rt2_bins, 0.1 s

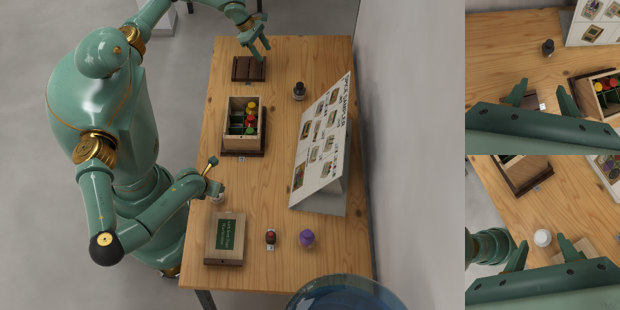R 403 -209 969, 17 47 -87, 94 -35 -1, 58. L 547 359 1022, 49 -23 -84, -42 -91 1, 58. Base. Camera 633 -940 2264, -11 55 -83, 99 8 -8

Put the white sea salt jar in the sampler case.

0 127 128 126 128 128 133 121 128 128 128 128 128 128 121 128 128 128
